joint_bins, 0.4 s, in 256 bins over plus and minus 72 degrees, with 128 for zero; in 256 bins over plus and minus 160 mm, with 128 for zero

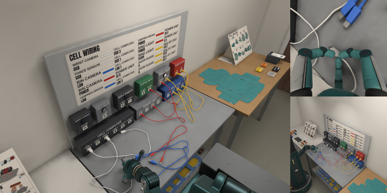R joints 122 17 118 25 -66 162, -127 -474 7, -8 -53 -84, 12 83 -54, 10, tips 0 -19 135, 9 5 137, -9 5 137. Torso joints 485. Base. Camera 258 8 976, -58 -54 -61, -69 73 1

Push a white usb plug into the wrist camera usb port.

128 132 131 127 121 131 0 128 130 127 127 127 127 129 127 127 128 128 128 128
